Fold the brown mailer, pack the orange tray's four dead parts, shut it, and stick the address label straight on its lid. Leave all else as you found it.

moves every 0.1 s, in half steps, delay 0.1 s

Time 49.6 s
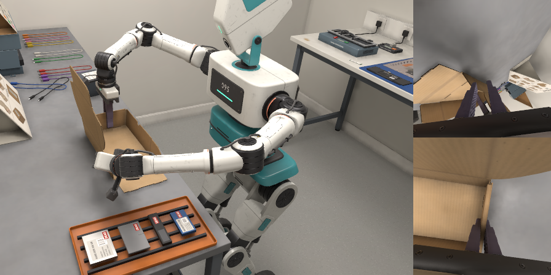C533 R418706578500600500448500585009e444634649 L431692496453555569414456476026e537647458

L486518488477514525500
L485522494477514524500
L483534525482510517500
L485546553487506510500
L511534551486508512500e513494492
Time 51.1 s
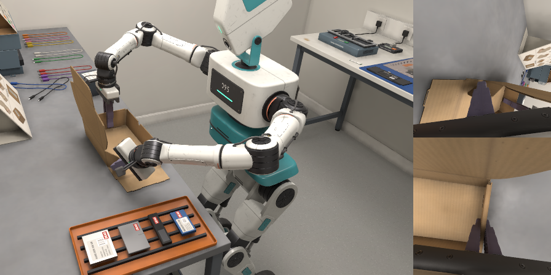C533 R418706578500600500447500585009e444634649 L438701508445564554438426525000e546643454

L511498537474512516500
L506500544471512510500
L497500551469514507500
L485500551468514503500
L474500546468514501500
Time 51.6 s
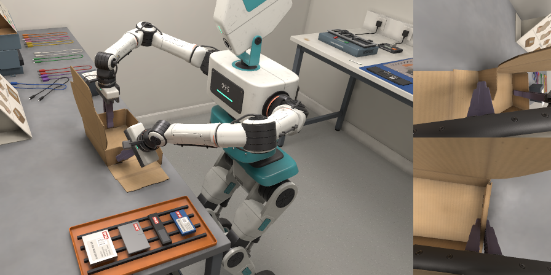C533 R418706578500600500447500585009e444634649 L439701520444571543451430552000e543631458

L467500537468514501500e442452563
L464502529470514500500e446464562
L454502519470514500500
L459504508471514498500
L506500483483510496500
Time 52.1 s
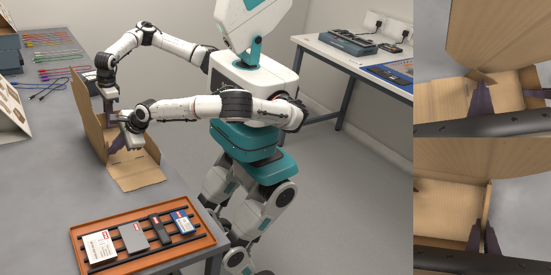C533 R418706578500600500448500586009e444633649 L429701528449582527459449576000e527620475

L559498459495504495500
L588498449501500492500
L595498456503502490500
L598500462502502486500e568486456
L600500467502502484500
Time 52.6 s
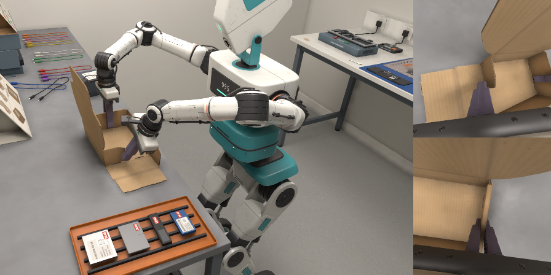C533 R418706578500600500448500586009e444633649 L447700518456586526459455579000e537617468

L602500477501502482500
L605502487501504482500
L604502505501504480500
L597500526503502479500e536484495
L571502556503502481500e500476516
